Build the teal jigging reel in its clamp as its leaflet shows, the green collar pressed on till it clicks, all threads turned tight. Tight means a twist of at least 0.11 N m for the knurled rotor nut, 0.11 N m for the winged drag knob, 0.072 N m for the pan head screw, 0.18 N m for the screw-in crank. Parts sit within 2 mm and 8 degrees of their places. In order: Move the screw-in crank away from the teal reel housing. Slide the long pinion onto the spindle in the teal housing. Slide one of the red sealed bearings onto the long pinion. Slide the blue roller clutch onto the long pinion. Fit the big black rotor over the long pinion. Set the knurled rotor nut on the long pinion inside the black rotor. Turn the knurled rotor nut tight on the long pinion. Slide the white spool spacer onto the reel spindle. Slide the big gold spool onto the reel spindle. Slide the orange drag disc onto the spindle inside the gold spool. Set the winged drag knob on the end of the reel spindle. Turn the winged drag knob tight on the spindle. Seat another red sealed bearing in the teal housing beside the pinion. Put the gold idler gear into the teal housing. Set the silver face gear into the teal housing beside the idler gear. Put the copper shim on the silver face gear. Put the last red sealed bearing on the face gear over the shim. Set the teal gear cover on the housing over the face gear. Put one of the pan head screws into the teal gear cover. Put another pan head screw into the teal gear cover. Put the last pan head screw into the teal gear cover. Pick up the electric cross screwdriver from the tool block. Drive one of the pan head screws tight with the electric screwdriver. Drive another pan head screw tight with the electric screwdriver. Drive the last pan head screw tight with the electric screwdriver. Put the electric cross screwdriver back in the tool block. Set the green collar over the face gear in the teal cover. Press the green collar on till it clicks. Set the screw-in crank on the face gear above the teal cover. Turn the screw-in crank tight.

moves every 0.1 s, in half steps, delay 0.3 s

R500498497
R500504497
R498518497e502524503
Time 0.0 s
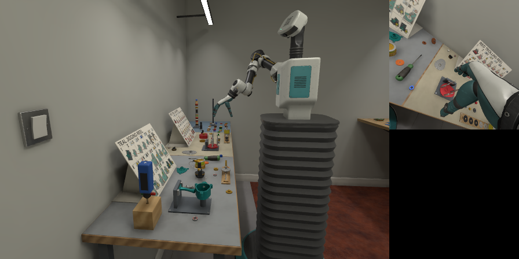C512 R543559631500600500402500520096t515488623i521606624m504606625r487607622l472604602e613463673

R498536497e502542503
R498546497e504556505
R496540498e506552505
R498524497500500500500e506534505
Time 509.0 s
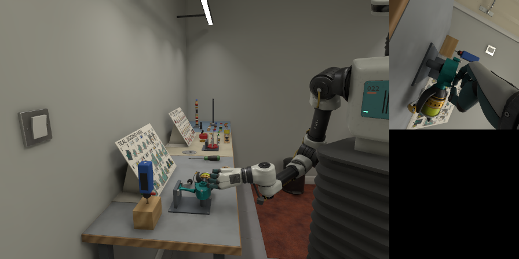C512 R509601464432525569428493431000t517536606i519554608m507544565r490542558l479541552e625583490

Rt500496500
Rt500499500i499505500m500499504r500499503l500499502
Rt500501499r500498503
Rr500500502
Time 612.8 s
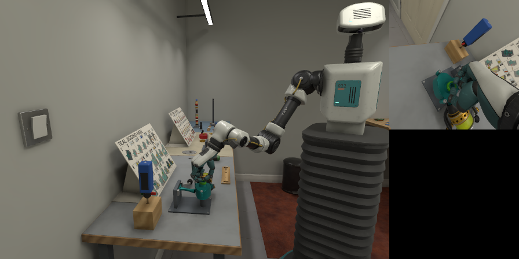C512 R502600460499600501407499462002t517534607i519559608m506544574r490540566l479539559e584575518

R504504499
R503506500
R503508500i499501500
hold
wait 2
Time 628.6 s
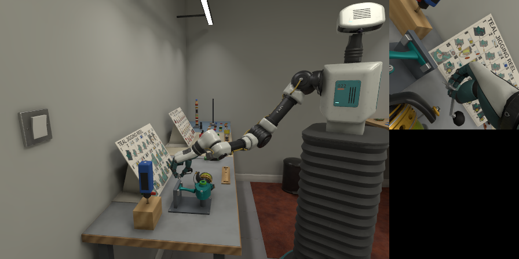C512 R476604493471592525406477476010t514533625i524559626m506557626r490543556l478542551e580573532

R524476476530482522500t505532486i497483493
R526476475530484522500
R526478472530484522500
R528478471531482524500
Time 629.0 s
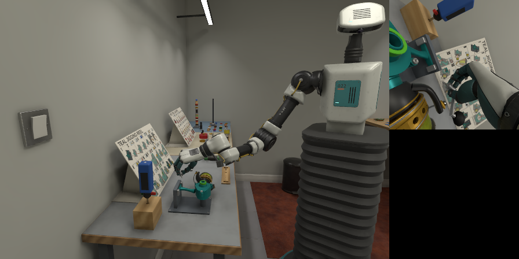C512 R479600489452579538415468459009t514534625i525559625m506557625r490543556l478542551e586577530

R528478471531482524500
R528478468531482524500
R529480465530484522500
R532482466531484521500
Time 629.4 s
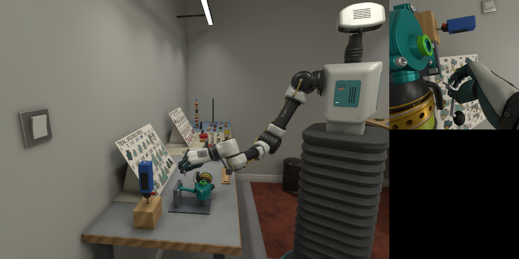C512 R483595484436561546426466443009t515533625i525559625m507557625r490543556l478542551e592580528

R533480464533484523500
R532480463533484523500t504530488i496485494m499487493
R532482463531484521500t504524491i496488495m499489495
R533486462531484521500
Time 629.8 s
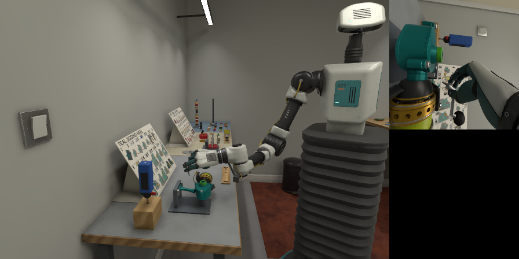C512 R488591477423540549438469428009t515533625i525559625m507557625r490543556l478542551e597582526

R535488463531484521500t504526490i497487495
R536490462531484521500t503526490
R536494462533484520500t502524491i498487495m499490495
R538498463533484520500
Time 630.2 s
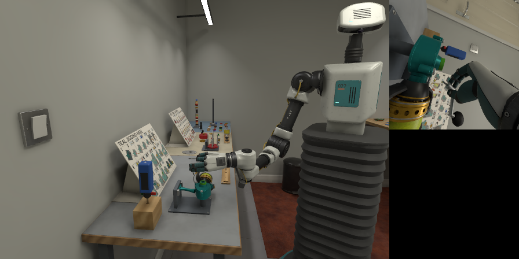C512 R494587470413517547450478416010t516533625i523560625m507556625r490543556l478542551e602584526

R534506466532486518500t502527489i498486494m499489494
R531510471527488515500t502526490i498486495m498489495
R521508481517492509500t502524491i498487495m498490495
hold
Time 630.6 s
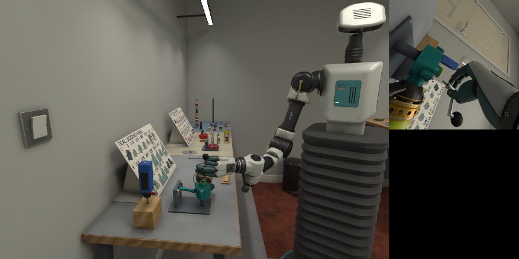C512 R501586462408495539462492408010t516533625i524560625m507556625r490543556l478542551e605585526

hold
hold
hold
hold
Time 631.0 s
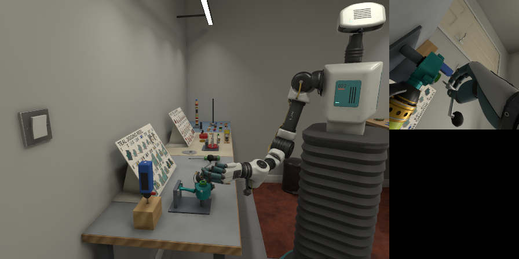C512 R504588458407486533466500406010t515533625i525560625m506556625r490543556l478542551e606585526

R500508500506502501500
R499522498508502501500
R500528497
R500524497504500502500
R502512499
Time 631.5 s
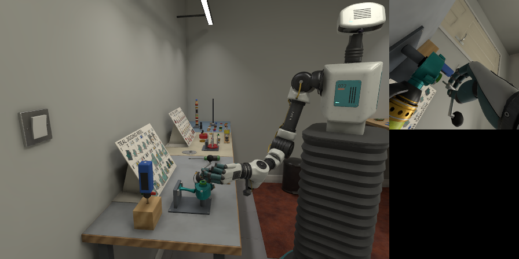C512 R504590459407485534465502406010t515533625i525560625m506556625r490543556l478542551e606585526

hold
hold
R500500500
R500504500
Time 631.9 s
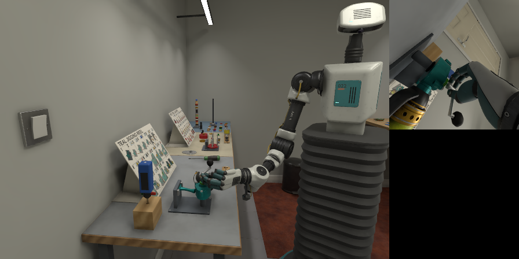C512 R504593458407483534465503406010t515533625i525560625m506556625r490543556l478542551e605585525

R502506499
R502504499
hold
Rt503527490i496486495m500489495
Rt503530488i496484494m500487494
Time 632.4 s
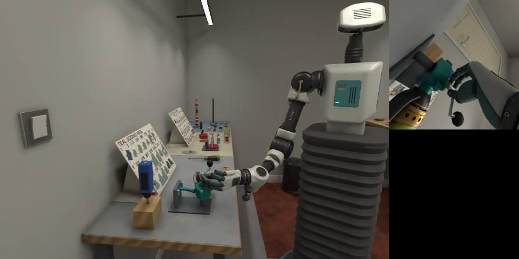C512 R503594458407483534465503406010t515533625i525559625m506557625r490543556l478542551e605585525

Rt504533486i497483493m500486493
R503502500
hold
R503498500
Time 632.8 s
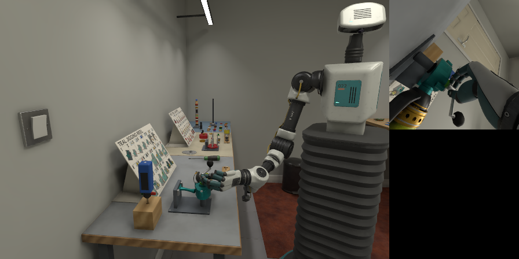C512 R503594458407483534465503406009t514533625i523559625m507557626r490543556l478542551e605585525

R503490500
R503488500
R506490501t504528489i496487495m497488494
R507498500t503524491i497489496m497490495
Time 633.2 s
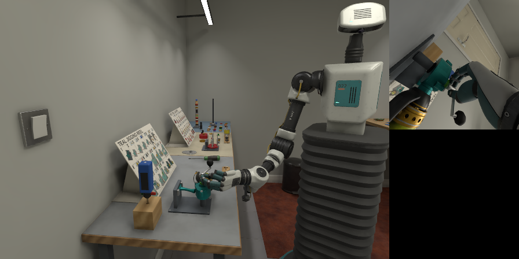C512 R503594458407483534465503406009t514533625i525558625m509557626r490543556l478542551e605585525

R504502499
R502504499t503524491
R502506499i497488495
R503504500
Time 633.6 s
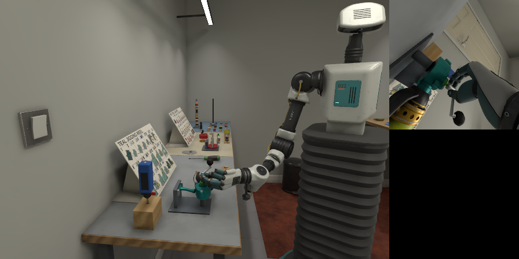C512 R504593458407484534465503406010t514533625i524559625m507557626r490543556l478542551e606585525

Rt504525491m499489495
Rt505528489i498486495m498487494
Rt506531487i498485494m498486493
Rt506533485i497484493m499485492
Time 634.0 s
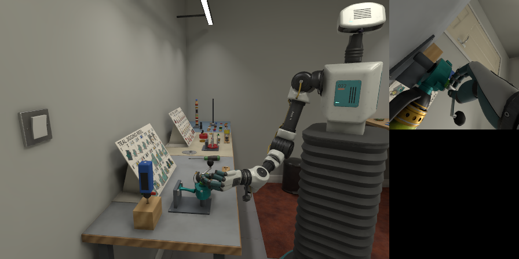C512 R504594458407483534465503406010t514533625i523559625m507557626r490543556l478542551e605585525

hold
R502496499
R502488499
R499488498
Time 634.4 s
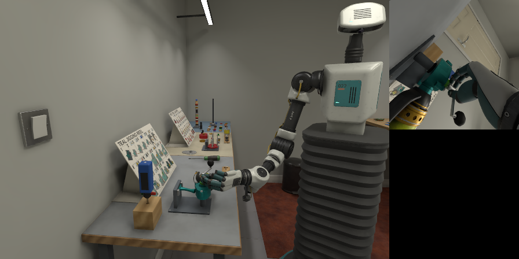C512 R504594458407483534465503406009t514534625i523559625m507557626r490543556l478542551e605585525

R496490498t504527489i499487495m497488494
R496498498t503524491i499488495m497489494
R500502500
R503506500i498488496m499489495
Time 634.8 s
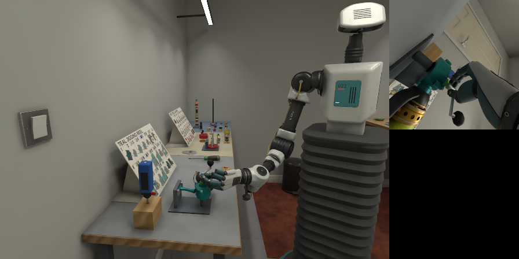C512 R504593458407484534465503406009t515534625i522559625m508557626r490543556l478542551e605585525

R503506500
hold
Rt503527490i498486495m499488494
Rt504529488i498484494m499486493
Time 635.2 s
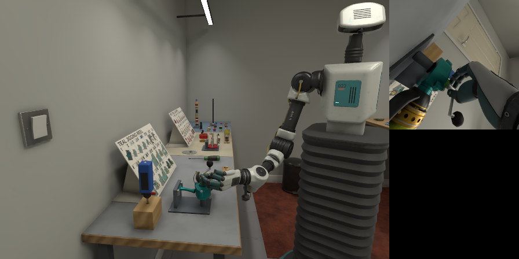C512 R503594458407483534465503406010t515533625i523560625m506557626r490543556l478542551e605585525

Rt504532486i498483493m499485492
hold
Rm497485492
R503500500i496485494
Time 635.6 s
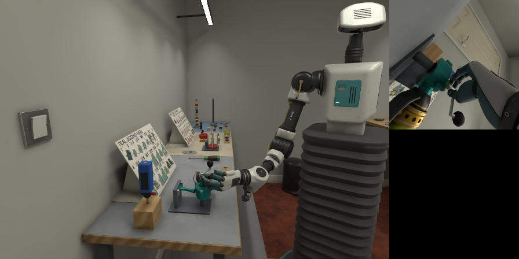C512 R503594458407483534465503406009t515533625i524559625m507557626r490543556l478542551e604585525

R503492500
R503486500
R506486498t504525490i499487495m500489494
R506494498t504523491i499488495m500490495
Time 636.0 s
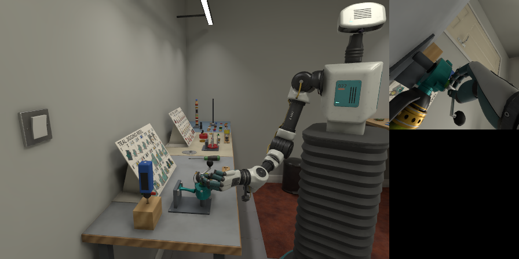C512 R503594458407483534465503406009t514534625i523559625m506557626r490543556l478542551e605585525

R504502499t503524491
R503506500i498489496
R502506499
R502504499
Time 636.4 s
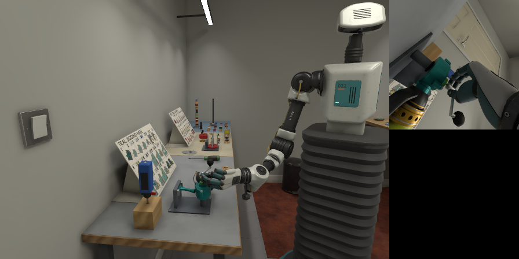C512 R504593458407484534465503406010t515533625i524559625m506556626r490543556l478542551e605585525

hold
Rt503525490i498488495m499489494
Rt504528489i497486495m499487494
Rt504531487i497485494m499486493
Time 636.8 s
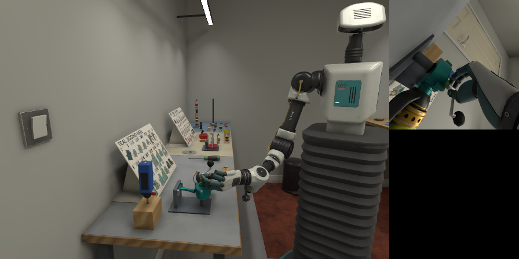C512 R504594458407483534465503406010t514533625i524559625m506557626r490543556l478542551e605585525

Rt505532485i497484493m499485492
R503494500t505532486
R503488500
R501486502t504529488i497486494m499487493
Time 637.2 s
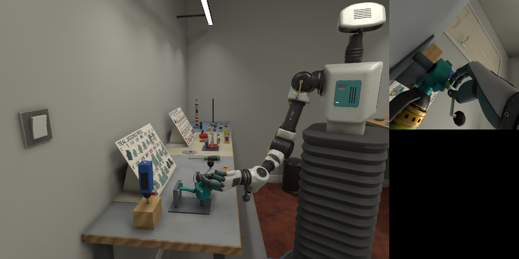C512 R504594458407483534465503406009t514534625i524559625m506557626r490543556l478542551e605585525

R500490503t503524491i497489496m500489495
R500498503
R501504502
R502506499
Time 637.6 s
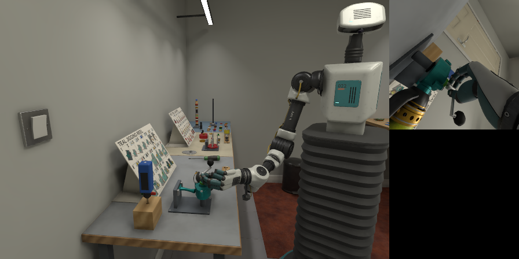C512 R503593458407484534465503406009t514534625i524559625m505557625r490543556l478542551e605585525

R502506499
hold
Rt503525490i498487495m498488494
Rt504528489i498486495m498487493
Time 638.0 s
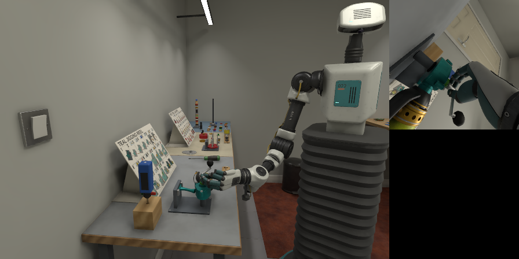C512 R503594458407483534465503406010t515534625i523559625m507557626r490543556l478542551e605585525

Rt504531487i498484494m498485492
Rt505532486i498484493
hold
R503492500
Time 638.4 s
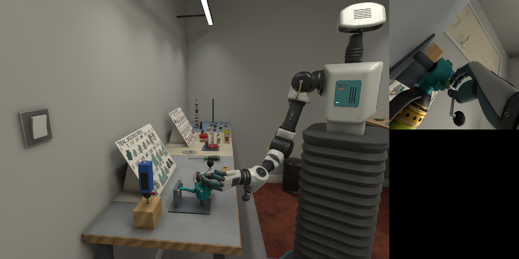C512 R503594458407483534465503406009t514534625i523559625m506557626r490543556l478542551e605585525

R504488499
R506488498t504528488i497487495m502488494
R509492498t502524491i497489496m502491496
R509498498
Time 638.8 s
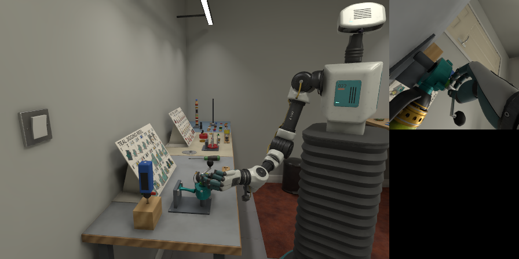C512 R503594459407484534465503406009t515534625i525559625m504556625r490543556l478542551e605585525

R506504498
R502506499m499490495
R500506500
Rt501525490i497488495
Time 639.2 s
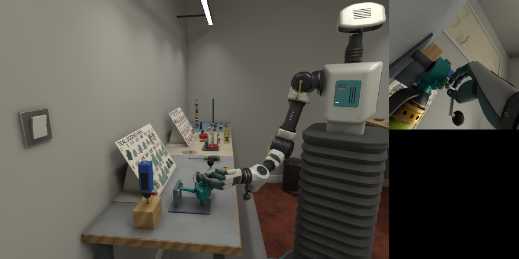C512 R504593458407484534465503406009t516533625i525559625m507556626r490543556l478542551e606585525

R503504500t502528489i497486495m499488494
Rt503531487i497485494m499486493
Rt503532486i497484493m499486492
hold
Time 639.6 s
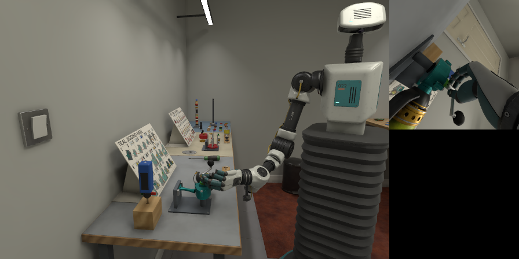C512 R504594458407483534465503406009t515534625i524559625m506556626r490543556l478542551e605585525

R503498500
R503490500
R497486500
R492488499t503528488i497487495m499488494
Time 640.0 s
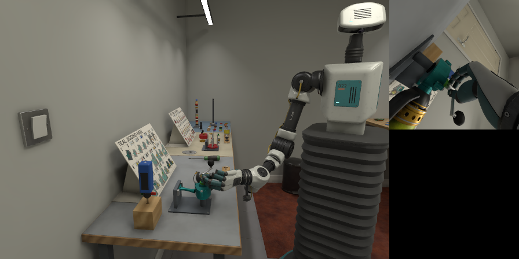C512 R504594458407483534465503406009t515534625i524559625m507556625r490543556l478542551e606585525

R490496497t502523491i498489496m499491496
R496502498
R500504500t501523491
R503506500
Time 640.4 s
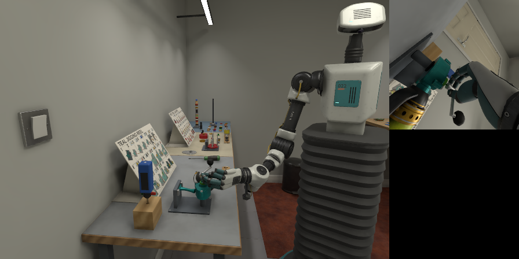C512 R503593458407484534465503406009t515534625i524559625m507556625r490543556l478542551e605585525

R503504500
hold
Rt502526490i497487495m499489494
Rt502529488i497486494m499487493
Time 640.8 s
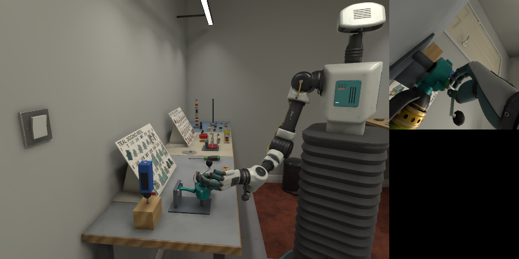C512 R503594458407483534465503406009t515533625i525559625m506556625r490543556l478542551e604585525

Rt503532486i496484494m499486493
hold
R502492499
R504486499t503529488i498485494m501488494
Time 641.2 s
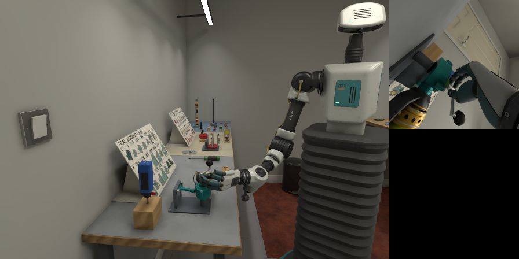C512 R503594458407483534465503406009t514534625i524559625m505556625r490543556l478542551e604585525

R507486500t503526490i499486494m501490495
R510492503t502523492i499488495m501491496
R508498501
R506504501
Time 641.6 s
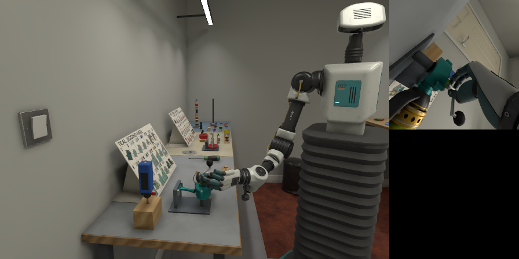C512 R503593458407484534465503406009t514534625i523559626m506556625r490543556l478542551e605585525

R502506499i497489496m499490495
R500506500
hold
Rt503525490i498488495m499489494
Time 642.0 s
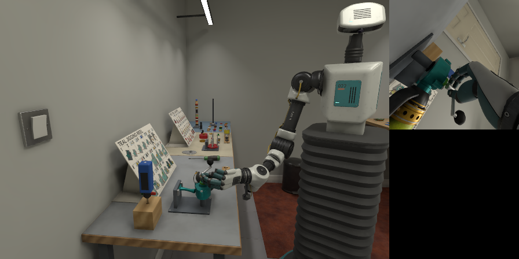C512 R504594458407484534465503406009t515533625i525558625m507556626r490543556l478542551e605585525

Rt504528489i498487495m499488494
Rt504531487i497486494m499486493
Rt504532486i497485494
R502496499
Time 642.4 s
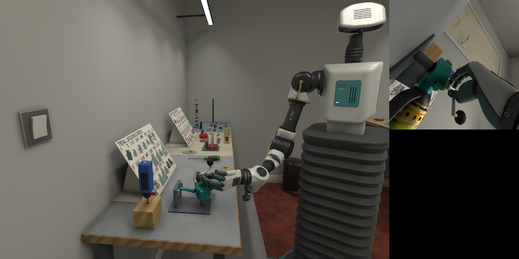C512 R504594458407483534465503406009t514533625i524558625m506557626r490543556l478542551e605585525

R502490499
R502488499
R499488496t503524491i496489496m499489495
R499496496t503523492
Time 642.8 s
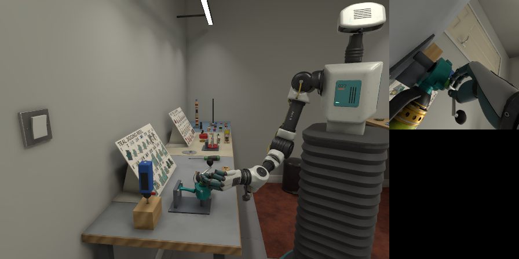C512 R504594458407484534465503406008t514534625i525558625m506557626r490543556l478542551e605585525

R499502496
R502506499i498488495m500490495
R502504499
R503504500
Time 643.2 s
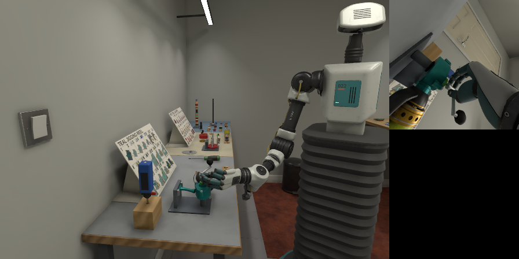C512 R503593458407484534465503406009t514534625i524559626m506556626r490543556l478542551e605585525

hold
Rt503526489i497487495m499489494
Rt504529487i497486494m499487493
Rt504532485i497484493m499486492
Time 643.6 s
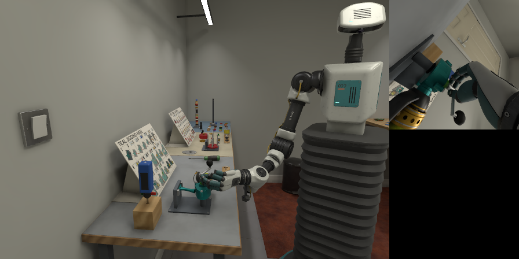C512 R503594458407483534465503406009t514534625i524559625m507556626r490543556l478542551e605585524

R503500500t504532486
R503494500t504531486
R503488500
R506488501
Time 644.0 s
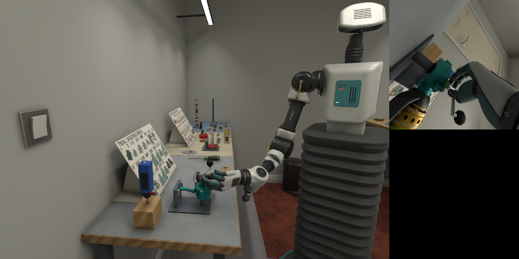C512 R503594458407483534465503406008t514534625i524559625m507556625r490543556l478542551e605585524

R507492500t502524491i497488495m498490495
R507500500t502523492i497489496
R504502499
R503506500
